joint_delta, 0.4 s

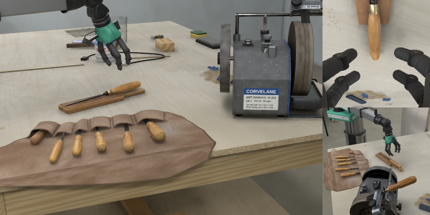R joints -64 190 190 3 -69 -92, 451 860 133, 11 35 -93, -91 41 5, 50, tips 18 -33 147, 18 33 146, -18 33 147, -18 -33 146. Torso joints 893. Camera 1333 -482 506, -45 83 -32, 89 46 -3

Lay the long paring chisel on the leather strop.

R493449449472526511550t500475500i500525500m500525500r500475500
